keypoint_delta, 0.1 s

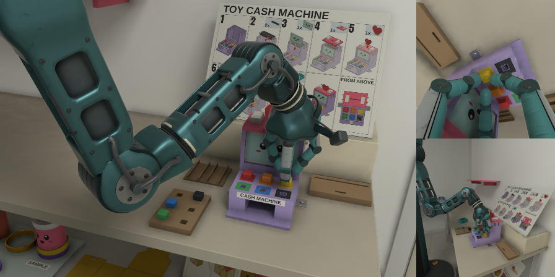R 163 368 668, 6 98 20, -97 11 -20, 17, tips 0 -17 152, 15 9 152, -14 8 152. Base. Camera 456, 1 42 91, 100 -3 0

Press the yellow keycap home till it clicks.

R500501501493500499507498501t500504500i496498500m504497500 B500500500
